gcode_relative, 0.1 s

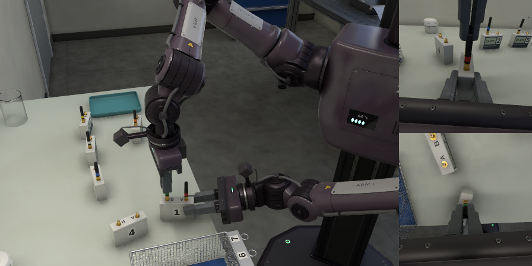R 456 -378 100, 0 0 -100, -68 -74 0, 7. L 430 -334 39, 49 -85 -21, -87 -50 0, 25. Camera 1002 8 692, -73 -40 -56, -49 87 1

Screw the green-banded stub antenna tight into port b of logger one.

T1 G91 G1 X0.0 Y0.0 Z0.0 A0.0 B0.1 C-13.0 S0.3
T2 G91 G1 X0.0 Y0.0 Z0.0 A0.0 B0.0 C0.0 S0.3
